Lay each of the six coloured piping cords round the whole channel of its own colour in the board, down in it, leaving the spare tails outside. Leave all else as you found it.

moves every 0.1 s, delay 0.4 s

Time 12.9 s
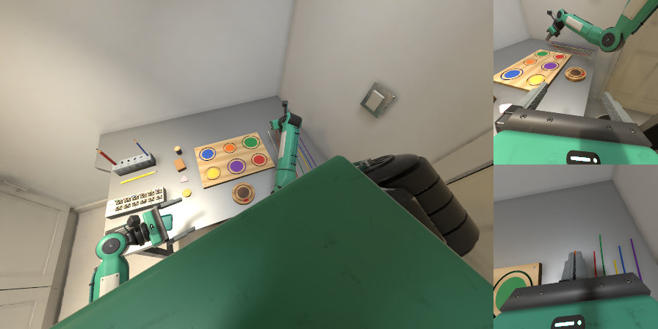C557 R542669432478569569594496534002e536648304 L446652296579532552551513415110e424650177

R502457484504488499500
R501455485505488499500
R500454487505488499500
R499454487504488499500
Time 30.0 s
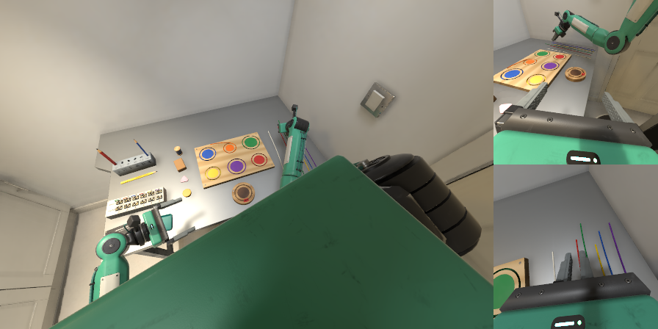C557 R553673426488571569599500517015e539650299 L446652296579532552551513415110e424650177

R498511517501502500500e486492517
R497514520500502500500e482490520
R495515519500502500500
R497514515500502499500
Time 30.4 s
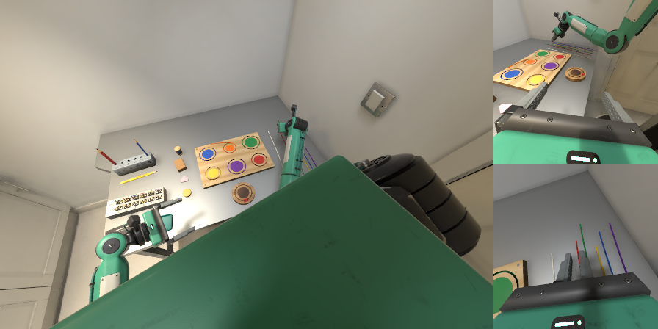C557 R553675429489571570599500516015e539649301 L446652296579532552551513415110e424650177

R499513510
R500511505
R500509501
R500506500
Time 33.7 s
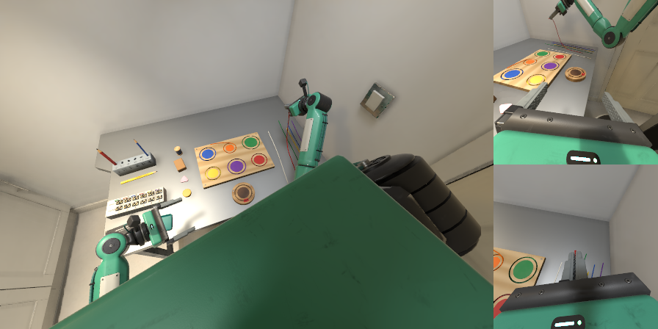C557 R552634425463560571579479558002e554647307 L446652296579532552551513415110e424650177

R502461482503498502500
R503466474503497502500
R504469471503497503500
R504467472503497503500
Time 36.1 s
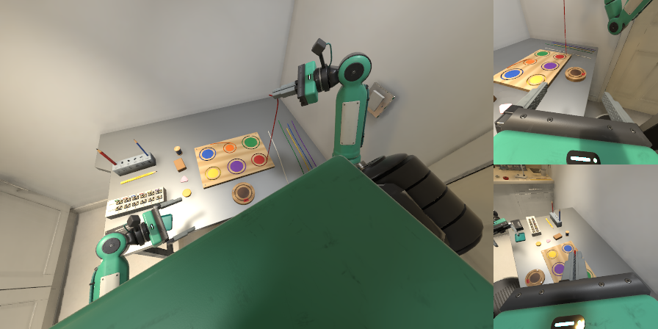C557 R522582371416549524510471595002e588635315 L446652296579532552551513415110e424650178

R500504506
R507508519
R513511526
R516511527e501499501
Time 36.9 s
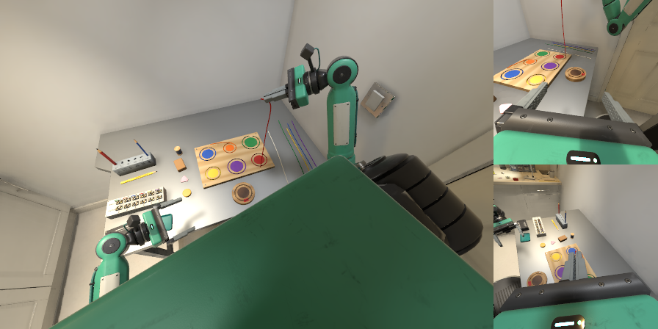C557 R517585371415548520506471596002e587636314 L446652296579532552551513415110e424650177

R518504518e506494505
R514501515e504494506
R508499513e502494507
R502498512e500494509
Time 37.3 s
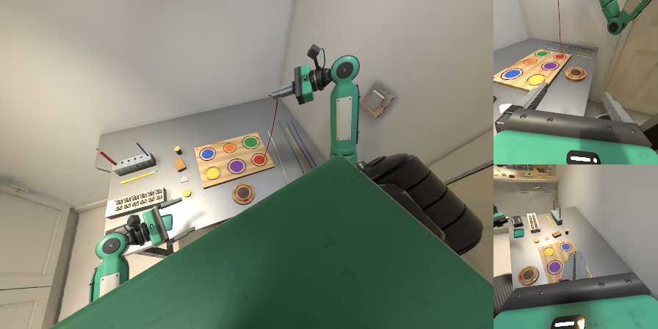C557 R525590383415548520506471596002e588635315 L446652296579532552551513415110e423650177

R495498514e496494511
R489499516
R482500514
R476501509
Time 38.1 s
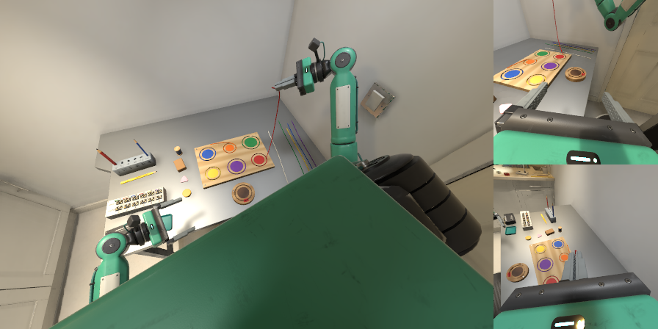C557 R527592397415548520506471596002e588630322 L446652296579532552551513415110e423650177

R485502506
R494502516
R499501513
hold
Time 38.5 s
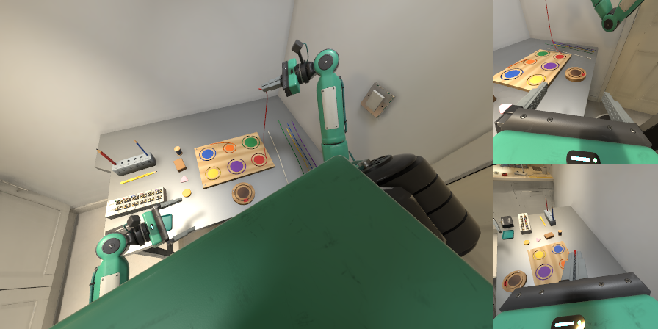C557 R515592396415549520506471595002e583632323 L446652296579532552551513415110e424650177

hold
hold
hold
hold
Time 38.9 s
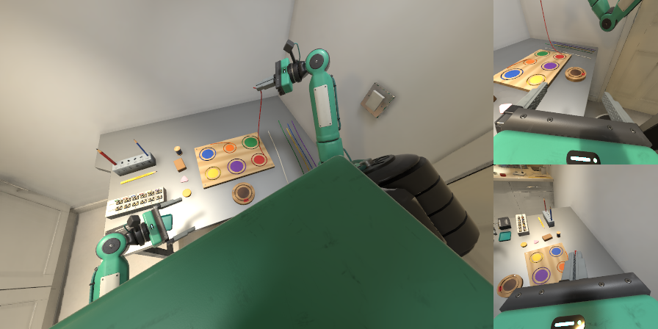C557 R511594400415548520506471596002e580631326 L446652296579532552551513415110e424650177

R498502499
R495503499500500499500
R493504498
R491503497
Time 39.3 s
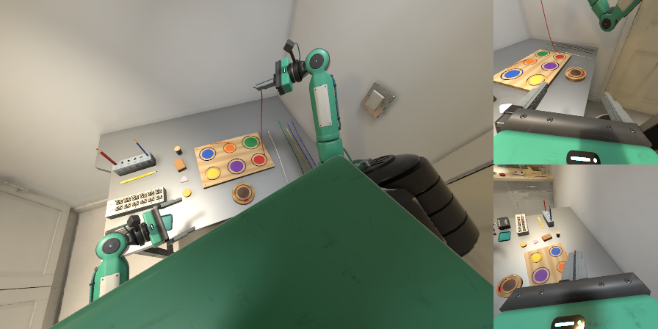C557 R511593400415548520506471595002e580631326 L446652296579532552551513415110e424650177

R489504495
R487503493
R486502490499500500500
R487501488
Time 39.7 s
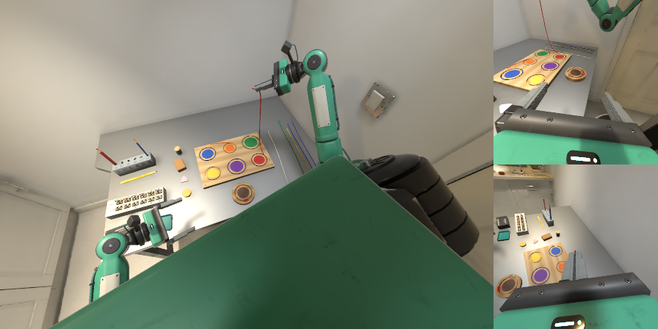C557 R509595400415549520506471596002e579632326 L446652296579532552551513415110e424650177

R489501485
R491500483
R492501481
R493503481500500499500e496508491
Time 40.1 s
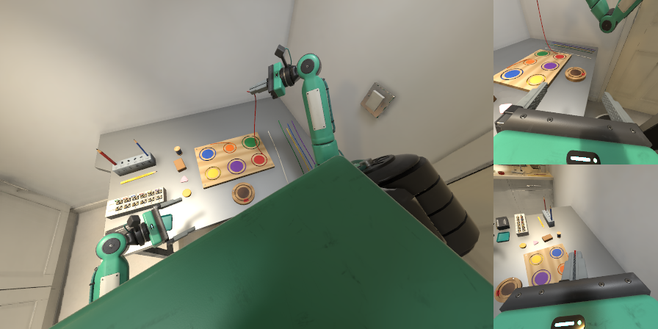C557 R504597398415549520506471596002e577633325 L446652296579532552551513415110e424650177

R491506482
R489509483499500500500
R488510481499500500500
R489510479
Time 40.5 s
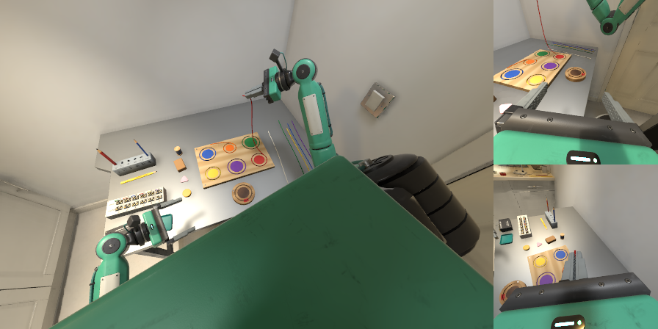C557 R500597392415549520506472596002e576635322 L446652296579532552551513415110e424650177

R491510473
R494509468
R500509465
R504510465499500499500
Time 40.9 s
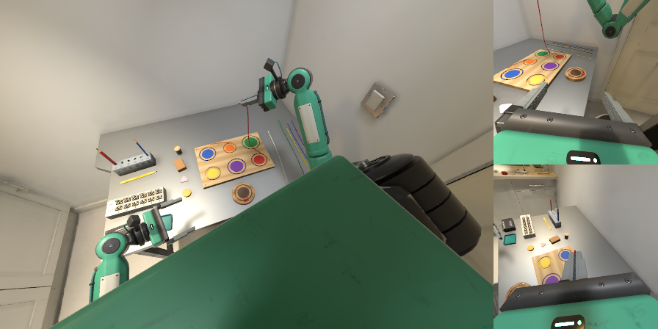C557 R496601385416550519506473596002e575639317 L446652296579532552551513415110e424650177

R510513468
R514516472498500499500
R518517477497500499500
R522517480498500498500
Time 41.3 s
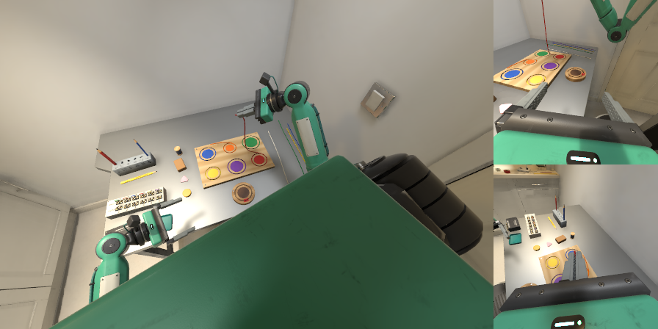C557 R493605373416550520506473596002e576644307 L446652296579532552551513415110e424650177

R525518484498500498500
R528518489498501498500
R529517494498501499500
R529517500498500498500e512498481
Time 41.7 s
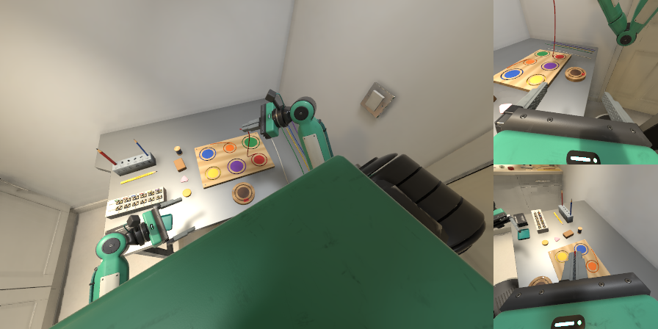C557 R498612361417552519506475597002e582647294 L446652296579532552551513415110e424650178

R527516506498500498500e510497489
R524514511498501498500
R521513516498501498500
R519514519498501498500
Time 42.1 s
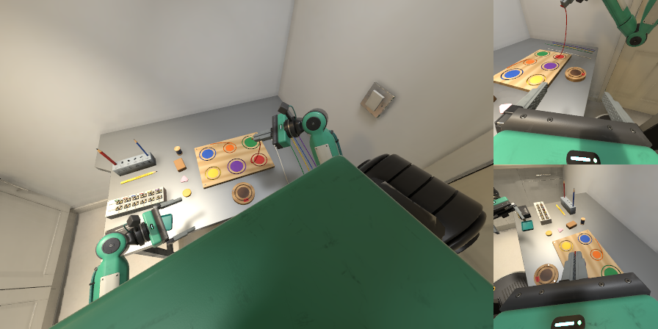C557 R510620357418554518507477597002e589646282 L446652296579532552551513415110e423650178

R515514521498501499500
R511514522498501499500
R508515523498501498500
R506516524498501498500
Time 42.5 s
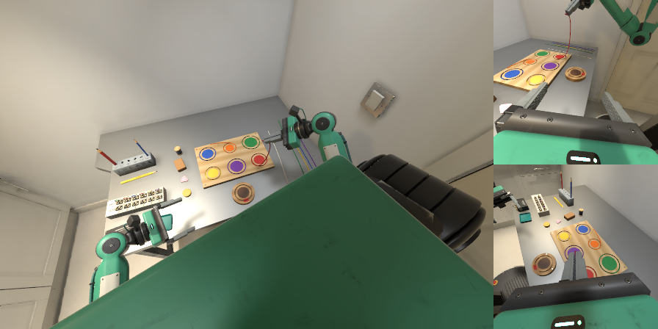C557 R520626361420557517507480598002e593645279 L446652296579532552551513415110e423650178

R503518525498500498500
R499518525498500498500
R495518524499501498500
R491518523499501498500
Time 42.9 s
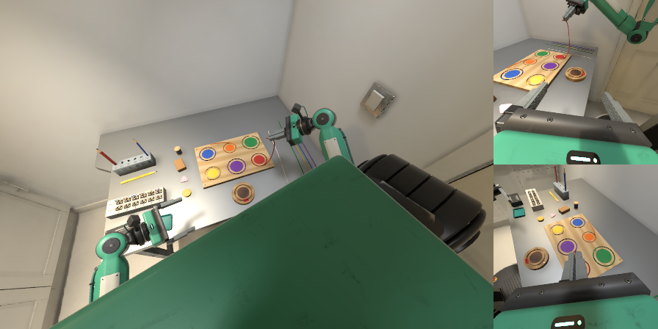C557 R525633371421559516507484598002e595644284 L446652296579532552551513415110e423650178

R486517521499501498500
R482516519498501499500
R479516516498501499500
R477516512498501498500
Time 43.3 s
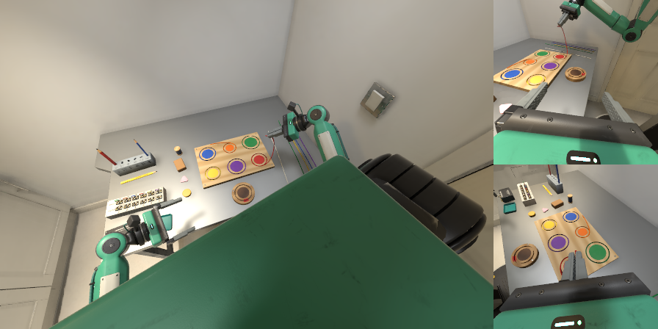C557 R525641381422561514507487599002e593643291 L446652296579532552551513415110e423650177

R474517508
R473518504499501499500
R473519498498501498500
R474518494498501498500
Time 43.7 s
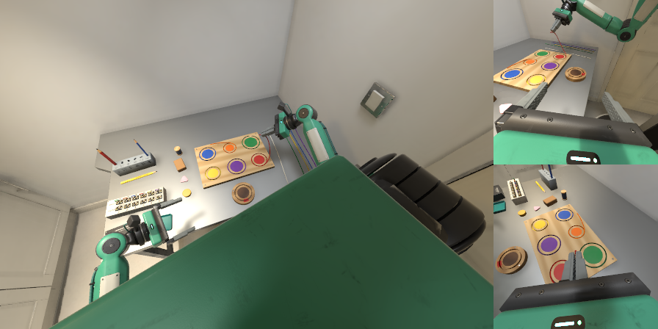C557 R518649390423563513508489599002e587643299 L446652296579532552551513415110e423650177

R476519490498501498500
R479519488498501499500
R483519487498501499500
R486520487498501498500
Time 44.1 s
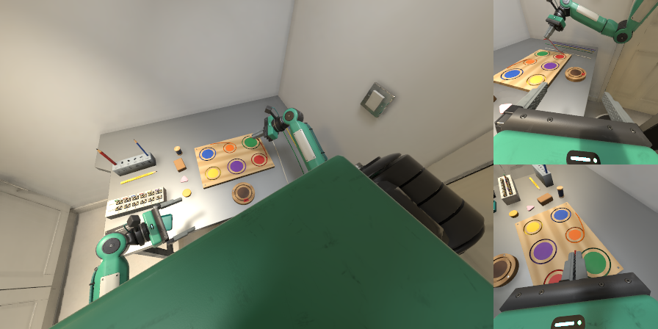C557 R507657393425565512509492599002e580644302 L446652296579532552551513415110e424650177

R489520487498501498500
R492518488498501498500
R497515495498501498500
R499512502498500499500
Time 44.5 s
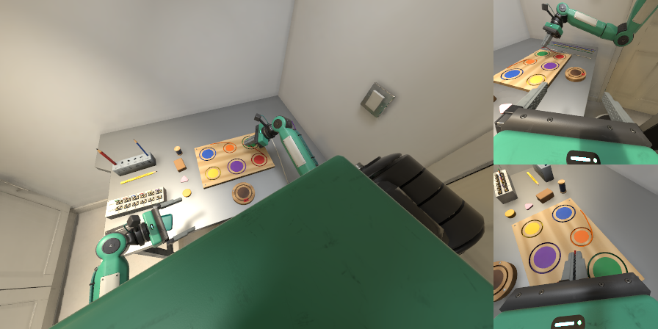C557 R498665389427567511510495599002e575647299 L446652296579532552551513415110e424650177

R501510508498500499500
R501508511
R501508509499501499500
R499508506
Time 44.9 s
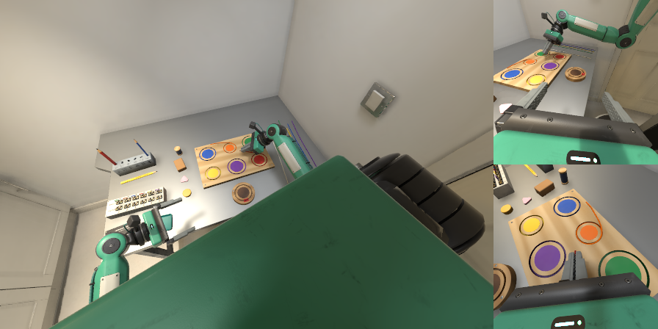C557 R495673385429570509511498599002e573649296 L446652296579532552551513415110e424650178

R499507502
R499506500
hold
hold
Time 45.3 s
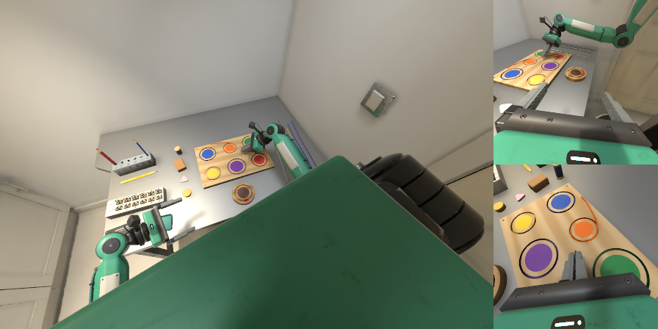C557 R495677389430571508511500599002e571648299 L446652296579532552551513415110e424650177

hold
R501499500500500500513
hold
hold
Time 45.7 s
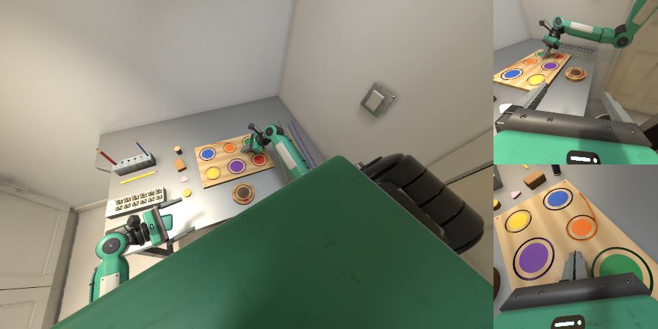C557 R494680389430571508512500599002e570648300 L446652296579532552551513415110e424650177

hold
hold
hold
R502491500
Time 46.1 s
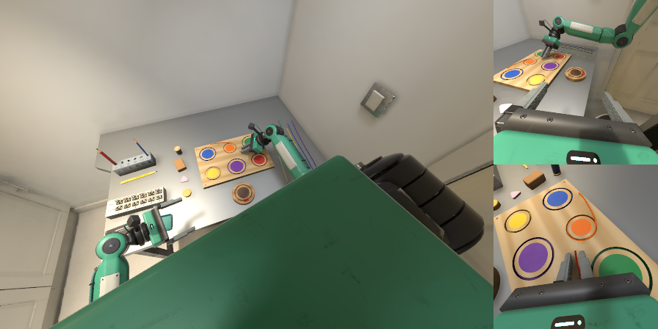C557 R495680390430571508512500599015e570648300 L446652296579532552551513415110e424650177

R504483502
R508476506500501500500
R512475510500503500500
R518481515500509500500
R523489520501515500500
R526496522501518500500
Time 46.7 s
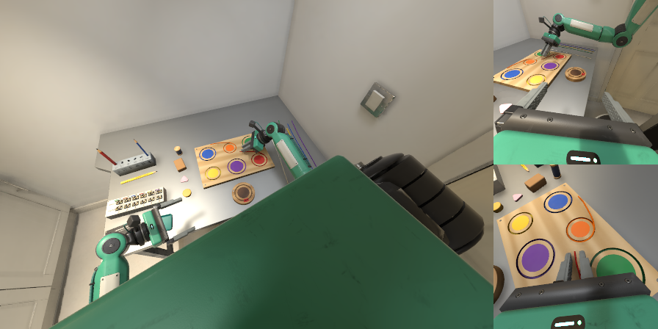C557 R496676390430571508512500599015e571648301 L446652296579532552551513415110e424650177

R526499523500518500500
R527501523500518500500
R527502524500518500500
R528501524501518500500
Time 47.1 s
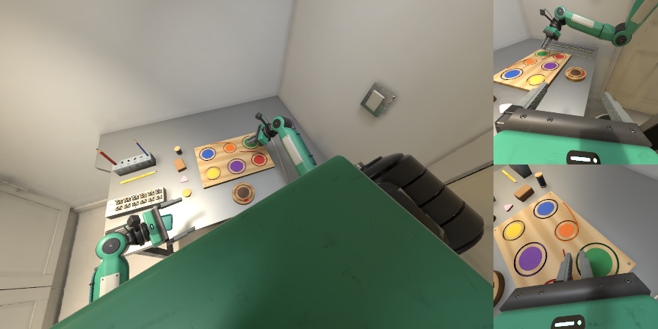C557 R504669398432571519527500596015e573647302 L446652296579532552551513415110e424650177

R528500523501517500500
R528501522500517500500
R528501523500518500500
R528501523500518499500
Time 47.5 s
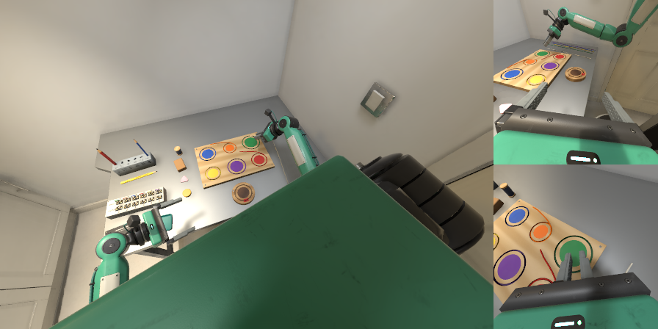C557 R515670408439571536551501586015e573647300 L446652296579532552551513415110e424650177

R528500523501518499500
R529500523501518500500
R528500522501518500500
R529500522500518500500
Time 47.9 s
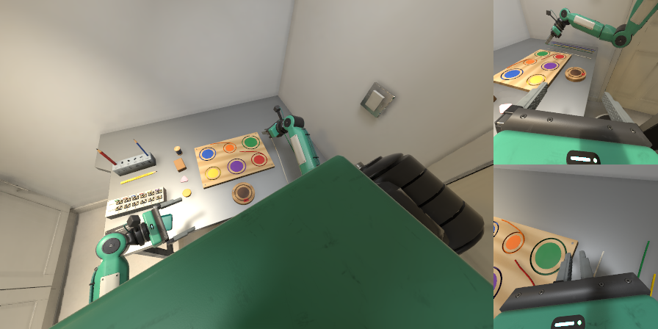C557 R527671418450571550571501570015e571648300 L446652296579532552551513415110e423650177

R529500522500518500500e475500510
R527500521500517499500e466500511
R524501518500516499500e464498512
R522500515501514499500e468496512
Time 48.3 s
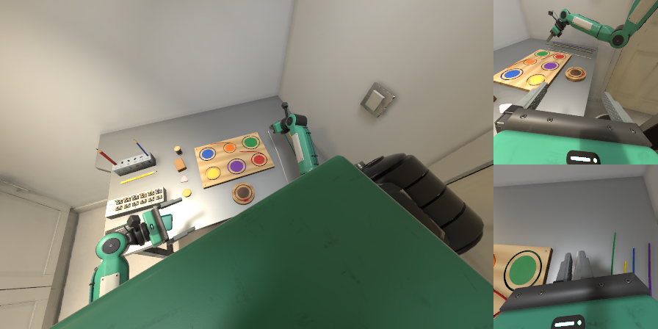C557 R540672427464571561587500550015e567648302 L446652296579532552551513415110e423650177

R519499513501511500500e471495512
R514499509500509500500e477495511
R509499506500507499500e484496509
R505499503e491497505
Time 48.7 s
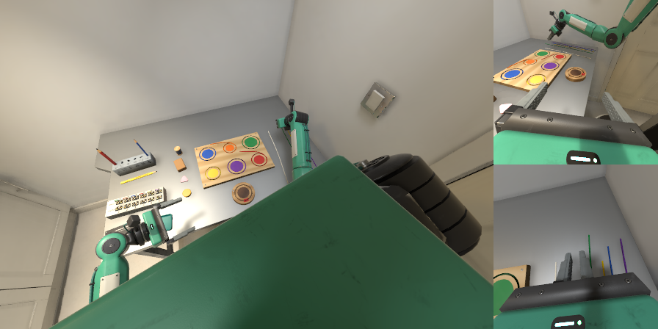C557 R551673436480571568596500528015e556647306 L446652296579532552551513415110e424650177

R502499500500501500500
hold
hold
R499502504e495498506
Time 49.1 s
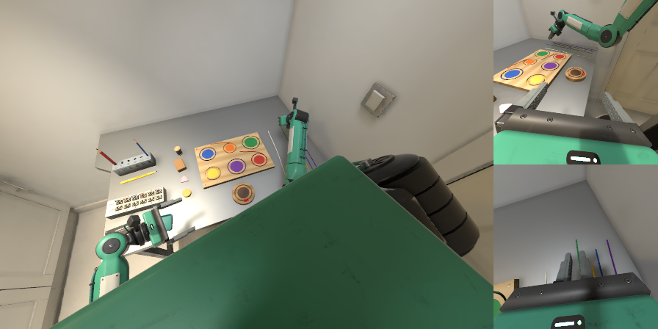C557 R556673440488571570599500517015e547646310 L446652296579532552551513415110e424650177

R498506509e490494511
R497511515e487491516
R496513519500501500500
R496514520
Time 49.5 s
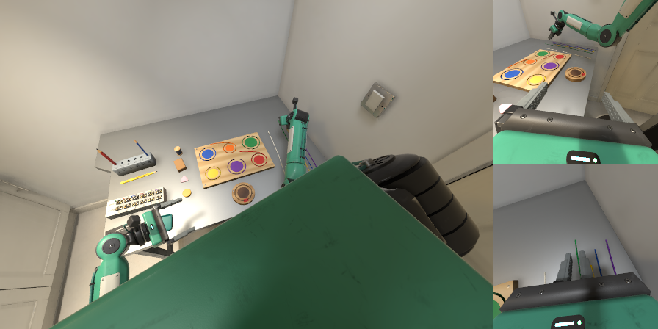C557 R557673440488571570599500517015e546645311 L446652296579532552551513415110e424650177

R497513518
R498513512
R499512507
R499510502
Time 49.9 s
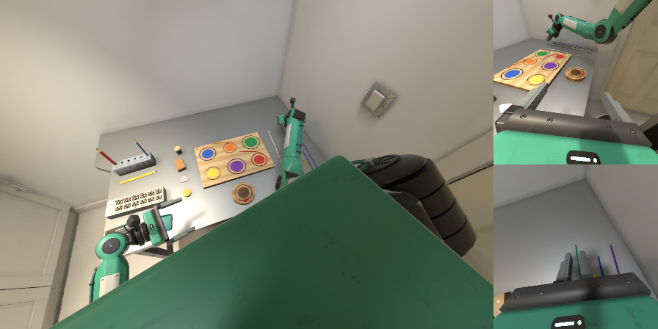C557 R555678447488571570599500516015e542642317 L446652296579532552551513415110e424650177

R499508500
R500504499
hold
hold
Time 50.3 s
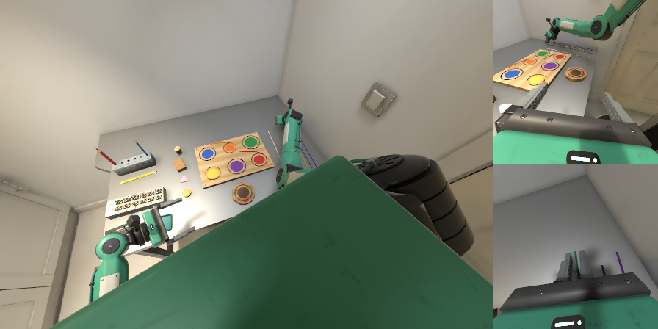C557 R554684452489571570599500516015e543639322 L446652296579532552551513415110e424650177

R500502499500500500495
hold
R501502499500500499497
hold
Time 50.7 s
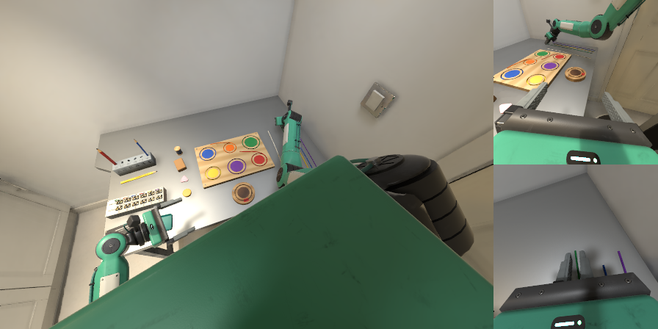C557 R554685453488571570599500516015e543638323 L446652296579532552551513415110e424650178

R501502499499500500497
hold
hold
R502502500500501499500
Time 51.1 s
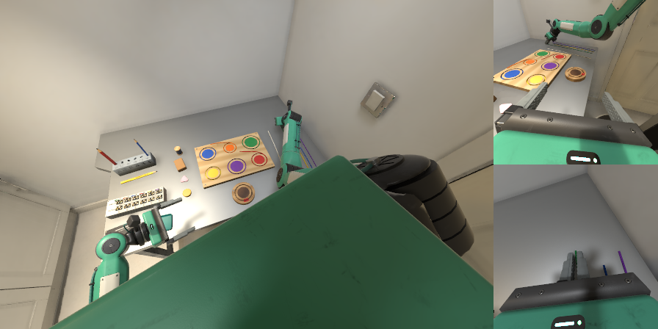C557 R554685453489570570599500516006e543638323 L446652296579532552551513415110e424650178

R502502500500501499497
hold
hold
R502487499500500500504
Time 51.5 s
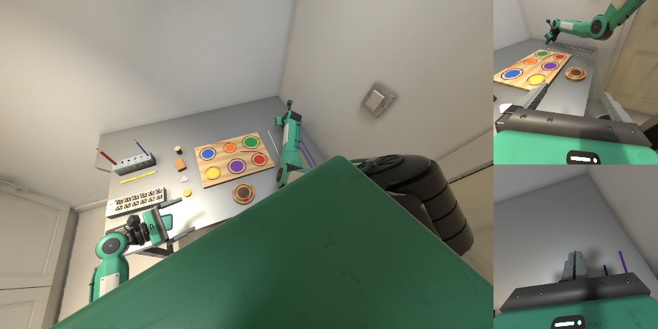C557 R554685453488571570599500516002e543638323 L446652296579532553551513415110e424650178

R502473498500499500500
R500462496501495499500
R499461494502491498500e509502497
R500460492504489498500e514503496
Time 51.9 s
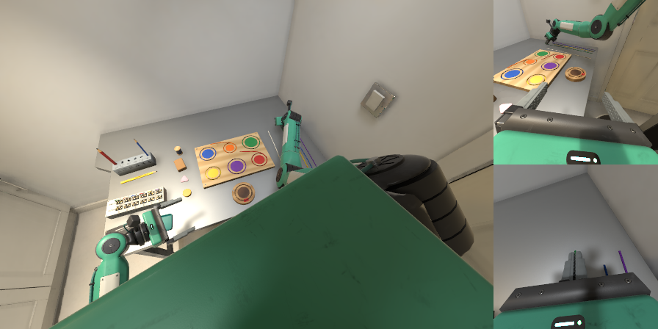C557 R554685453489571570599500516002e543638323 L446652296579532552551513415110e424650178

R500459491504488498500
R500458490504488498500
R500457490503488498500
R500455489503489498500
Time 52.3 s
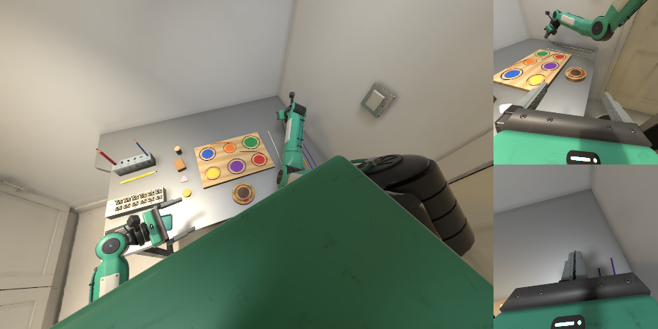C557 R554671451485570570597497524002e544639321 L446652296579532552551513415110e424650177

R500454488504489498500e514498504
R500454487504489498500e516497505
R500453487504489498500
R501452487503492499500
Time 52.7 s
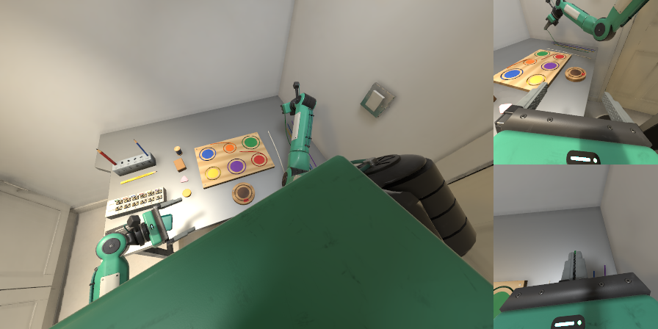C557 R554653447475567570592493540002e548640320 L446652296579532552551513415110e424650177

R501452488504495499500
R501452488504497498500
R500451488504497498500
R500451489503497500500e507490514
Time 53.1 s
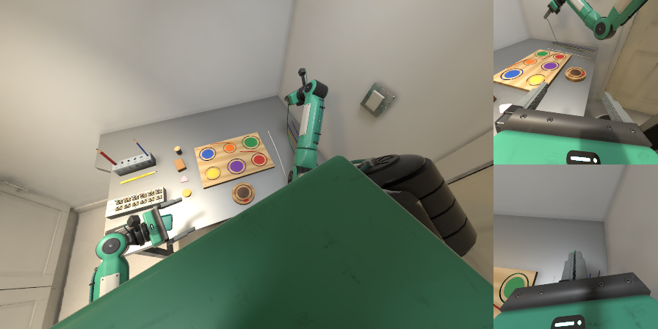C557 R554634442466564570584487552002e554639322 L446652296579532552551513415110e424650177

R501453490502498501500e507488515
R502453491502499501500e504487517
R501454490503499501500e502486517
R503460482503499501500e503491510
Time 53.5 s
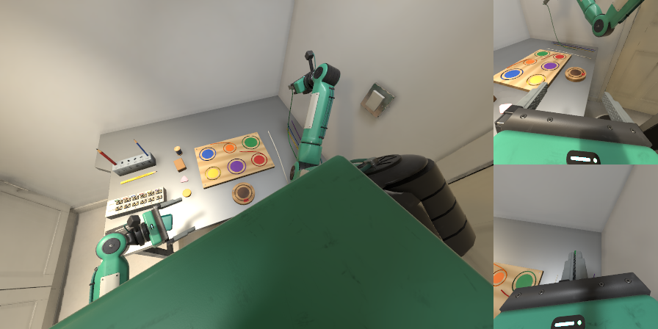C557 R554614437464560571581483556002e556637325 L446652296579532552551513415110e424650177

R504467474502498502500e504496504
R505468471502498502500
R505467473502498501500
R505468475
